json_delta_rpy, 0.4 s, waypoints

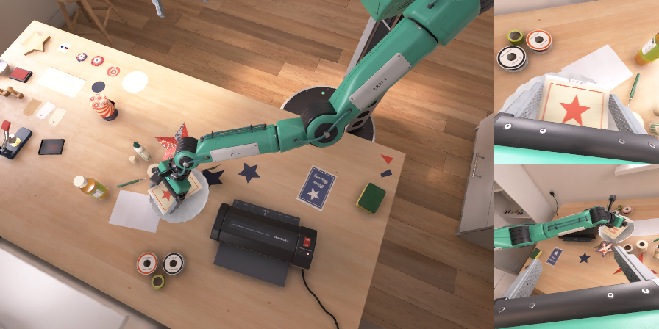R 613 -48 498, 9 86 -51, 94 -24 -24, 110. L 869 281 132, 65 19 -74, 28 -96 0, 99. Camera 671 601 1010, -10 -34 -93, -93 36 -3

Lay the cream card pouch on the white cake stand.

{"right": {"position": {"x": 0.2, "y": 0.0, "z": 0.0}, "rotation": {"roll": 0.0, "pitch": -0.1, "yaw": 0.0}}, "left": {"position": {"x": -2.5, "y": 4.8, "z": -4.4}, "grip": 0.87}}
